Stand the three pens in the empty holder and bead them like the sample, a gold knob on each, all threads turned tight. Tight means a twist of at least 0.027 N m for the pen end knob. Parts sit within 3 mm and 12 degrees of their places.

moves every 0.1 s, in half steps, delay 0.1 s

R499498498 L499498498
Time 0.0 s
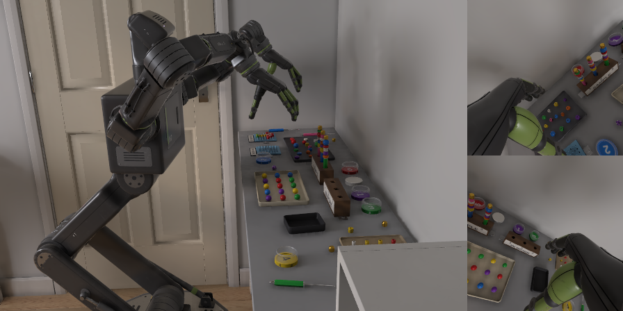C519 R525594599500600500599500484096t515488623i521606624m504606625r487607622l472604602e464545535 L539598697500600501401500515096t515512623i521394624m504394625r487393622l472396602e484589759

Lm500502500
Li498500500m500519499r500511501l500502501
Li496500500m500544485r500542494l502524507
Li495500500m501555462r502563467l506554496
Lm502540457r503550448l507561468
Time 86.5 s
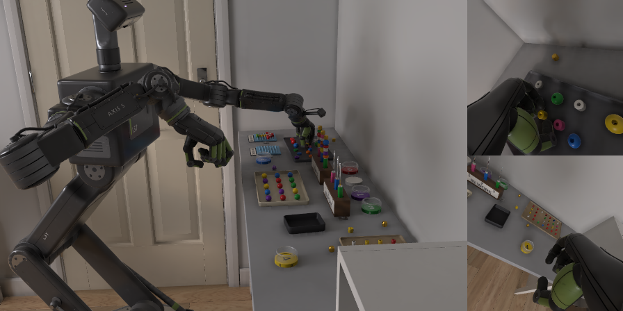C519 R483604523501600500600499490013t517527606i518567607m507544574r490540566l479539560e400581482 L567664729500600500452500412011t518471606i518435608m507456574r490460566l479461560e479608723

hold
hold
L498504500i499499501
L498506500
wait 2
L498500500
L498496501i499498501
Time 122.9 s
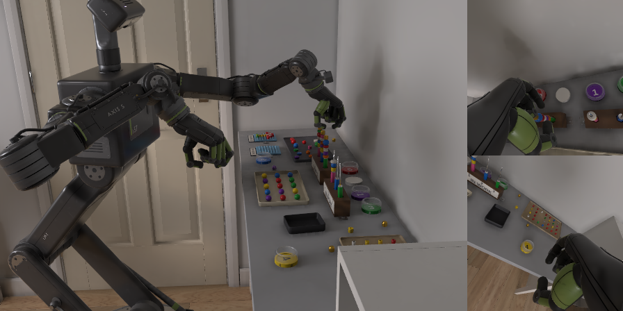C519 R483604522501600500600499490013t517527606i518567607m507544574r490540566l479539560e400581482 L568615631490599490412487454012t517472606i517434608m506456574r490459565l478461559e506595680

L482484609502482499500e479494575
L482484609504482499500e473482580
L483484607505484497500e469474579
L484488595502486499500e467476570
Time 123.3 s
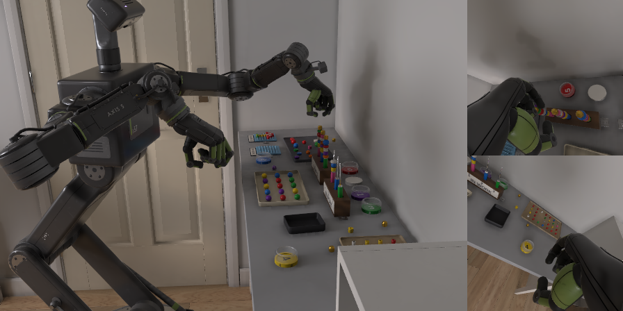C519 R483604522501600500600500490013t517527606i518567607m507544574r490540566l479539560e400581482 L565612655493599491419489442012t517472606i517434608m506456574r490459565l478461559e501593698

L488490579502486499500e472482553
L490498562502490499500e478494536
L491508549502492500500e480506528
L490524555502490500500e476514531
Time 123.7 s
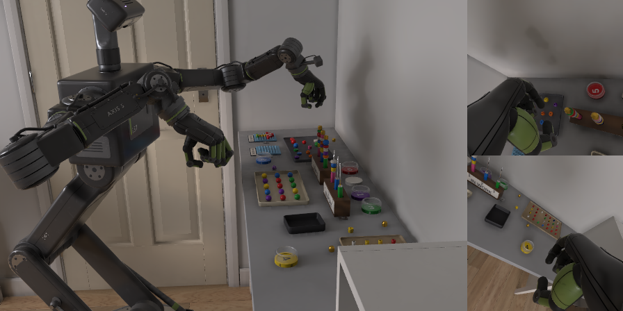C519 R483604523501600500600499490013t517527606i518567607m507544574r490540566l479539560e400581482 L562610673496600492425492434012t517472606i517434608m506456574r490459565l478461559e495590711

L488538569502486499500e467516539
L487548581502484499500e462512544
L486556587504484499500e457510545
L485558591504484499500
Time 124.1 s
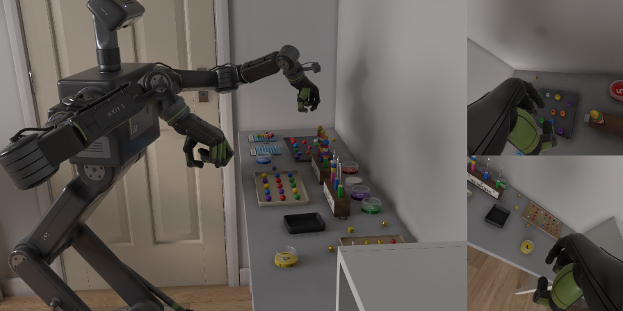C519 R483604523501600500600499490013t517527606i518567607m507544574r490540566l479539560e400581482 L561619688497600493432493427012t517472606i517434608m506456574r490459565l478461559e488593719

L485556589502482499500
L485558591504482499500
L485558591505482497500
L485556589505482497500
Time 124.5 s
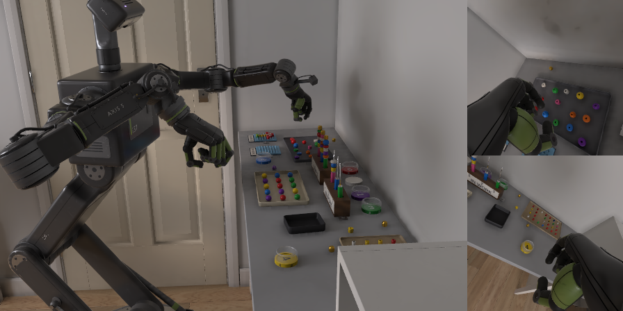C519 R483604523501600500600499490013t517527606i518567607m507544574r490540566l479539560e400581482 L558632708498600496442495418012t517472606i517434608m506456574r490459565l478461559e478595728

L485556591504482499500
L486554585504484499500
L486548577502484499500
L488538561502488499500
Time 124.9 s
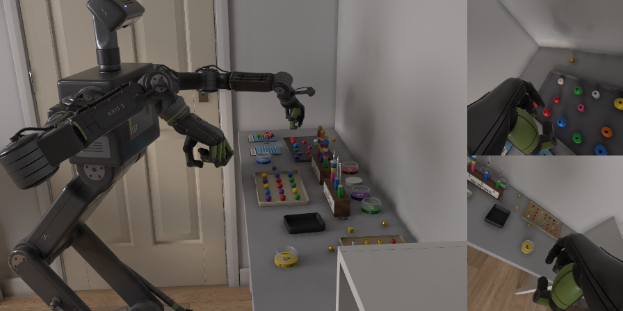C519 R483604523501600500600499490013t517527606i518567607m507544574r490540566l479539560e400581482 L556645728499600498454498411012t517472606i517434608m506456574r490459565l478461559e471595733

L491526541502492499500
L494512523
L498502508
hold
